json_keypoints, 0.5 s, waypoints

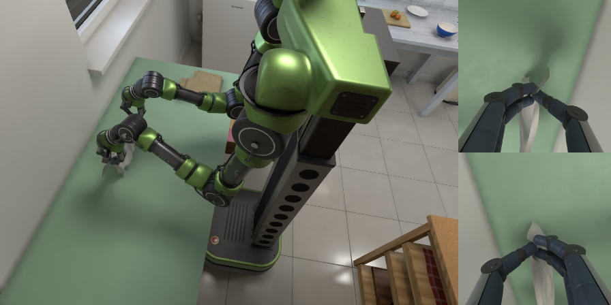R 587 -115 300, 21 -1 -98, -98 7 -21, 0, tips 0 -5 142, 12 7 145, -12 6 144. L 586 112 300, 21 1 -98, 98 7 21, 0, tips 0 5 142, 12 -6 144, -12 -7 145. Base. Camera 147 617 1190, 1 -58 -82, -98 -15 9
{"right": {"points": [561.5, -113.3, 417.5, 596.5, -115.5, 302.3, 577.0, -114.2, 298.1], "thumb": [0.0, -5.4, 142.1], "index": [11.5, 7.0, 144.8], "middle": [-11.5, 5.9, 144.4]}, "left": {"points": [560.8, 110.8, 417.5, 595.8, 113.1, 302.3, 576.3, 111.7, 298.1], "thumb": [0.0, 5.5, 142.5], "index": [11.5, -5.8, 144.2], "middle": [-11.5, -7.0, 144.7]}, "base": [0.0, 0.0, 0.000]}

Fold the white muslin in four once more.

{"right": {"points": [520.1, -121.1, 391.6, 567.0, -124.5, 280.8, 548.0, -123.3, 274.5], "thumb": [0.0, 7.3, 135.8], "index": [11.5, -5.0, 139.6], "middle": [-11.5, -5.1, 139.3]}, "left": {"points": [520.0, 101.1, 392.1, 566.4, 104.2, 281.0, 547.4, 102.8, 274.9], "thumb": [0.0, -8.3, 135.3], "index": [11.5, 3.9, 140.0], "middle": [-11.5, 4.9, 139.5]}, "base": [-0.1, 0.1, 0.000]}
